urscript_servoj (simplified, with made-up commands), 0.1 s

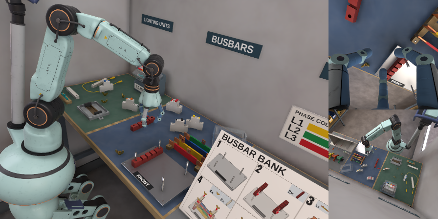R joints 45 3 106 10 64 39, 294 -271 128, -1 3 -100, 4 -100 -3, 51, tips 0 -33 146, 29 17 146, -29 17 147. Torso joints 152. Base. Camera -229 -891 654, 61 62 -50, 74 -66 9
servoj([0.7815, 0.0558, 1.8557, 0.1720, 1.1253, 0.6829])
rq_move(164)
set_thumb([0.000, -0.033, 0.146])
set_index([0.029, 0.017, 0.146])
set_middle([-0.029, 0.017, 0.147])
set_torso([0.152])
set_base([0.000, 0.000, 0.0000])

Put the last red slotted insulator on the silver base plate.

servoj([0.6507, 0.0271, 1.8731, 0.1531, 1.1043, 0.8037])
set_thumb([0.000, -0.034, 0.146])
